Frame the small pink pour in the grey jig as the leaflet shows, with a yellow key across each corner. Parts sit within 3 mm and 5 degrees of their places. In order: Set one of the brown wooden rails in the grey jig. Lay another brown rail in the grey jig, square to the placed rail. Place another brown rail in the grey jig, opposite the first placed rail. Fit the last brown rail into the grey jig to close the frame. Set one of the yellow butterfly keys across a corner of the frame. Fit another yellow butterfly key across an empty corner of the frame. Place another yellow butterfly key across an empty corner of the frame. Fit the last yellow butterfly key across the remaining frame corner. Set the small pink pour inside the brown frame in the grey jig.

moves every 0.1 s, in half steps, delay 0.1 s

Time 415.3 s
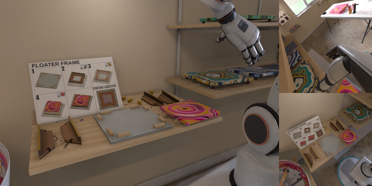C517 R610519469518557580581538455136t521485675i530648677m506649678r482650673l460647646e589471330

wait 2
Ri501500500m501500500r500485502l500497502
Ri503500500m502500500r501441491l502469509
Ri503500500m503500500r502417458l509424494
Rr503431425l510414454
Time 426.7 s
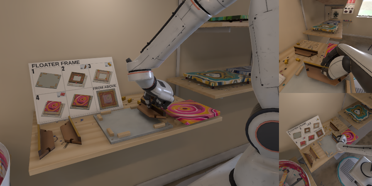C517 R517582467478584550590498544003t522554676i534578678m509578677r485561580l469560573e568469367

R494510503500504502500
R494514503
R498516500
R504516499
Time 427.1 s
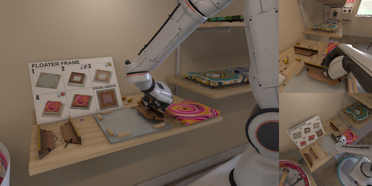C517 R516585468478584550591498542003t522554676i534578678m509578677r485561580l469560573e566469369

R506514499
R504510501
R504508501
hold
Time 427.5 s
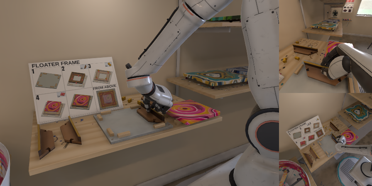C517 R516588468478584550591498542003t522554676i534578678m509578677r485561580l469560573e564470370

hold
R502500500
R502500500
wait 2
Rt501509497i499495498m500496498
Rt499500500i500499500m500499500
Rt500499500i500501500m500501500
Rt500498500i500502500m500502500
Rt500498500i500502500m500502500
Rt500497500i500503500m500503500
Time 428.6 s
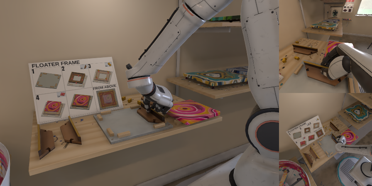C517 R517589468478584550591498542006t522552676i534579678m509580678r485561580l469560573e564470370

Rt499490500i500509500m500509500r500497504l501497503
Rt499488500i500509500r501496505l500498504
Rt499489501r500498509l501497508
Rt499492501r500499506l501499505
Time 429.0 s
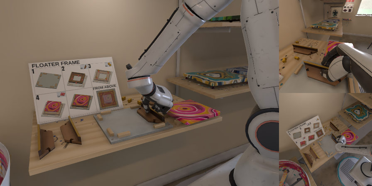C517 R517589468478584550591498542021t522545676i534587678m509588678r486558583l469557575e564470370

hold
Rr500500503l501500502
Rr500500503l500500502
Rt498498501r500500503l500500502
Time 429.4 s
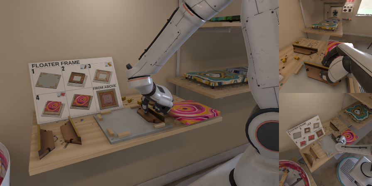C517 R517589468478584550591498542029t522540676i534590678m509589678r486557589l469556581e564470370

Rt498499501r500500503l500500502
R502498500
R502494500t498500500l501500502
R500486500l501499501
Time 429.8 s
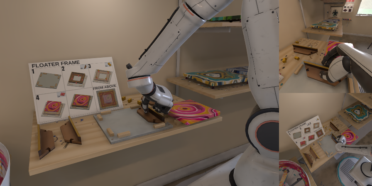C517 R517588468478584550591498542029t521539677i534590678m509589678r486557593l469556584e564470370

R500474500t499502500
R501468504t501500500i500503500m500504500
R504470512
R505472532
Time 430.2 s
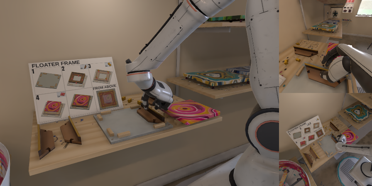C517 R516583468478584550591498542030t521540677i534591678m509591678r486557594l470555585e566469369

R507472558
R511478583
R514484601502498500500
R514490611502498500500
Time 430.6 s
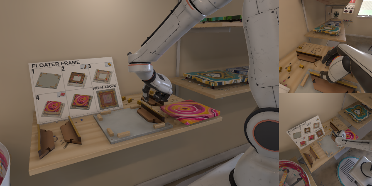C517 R518578483478584549591498542032t521540677i534593678m509593678r486557594l470555585e566470372

R514496613500498502500
R515502617
R514508613
R512514601504498499500
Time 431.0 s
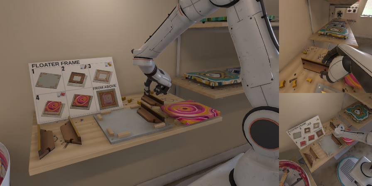C517 R521578508477585548590499544032t521540677i534593678m509593678r486557594l470555585e561474384

R511518583
R510520563
R507520541
R504514522
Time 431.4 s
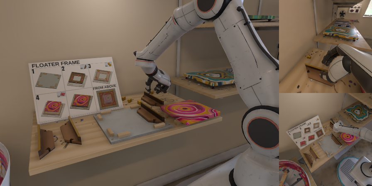C517 R523583525477584548589499545032t521540677i534593678m509593678r486557594l470555585e557481397

R501504508502500502500
hold
hold
hold
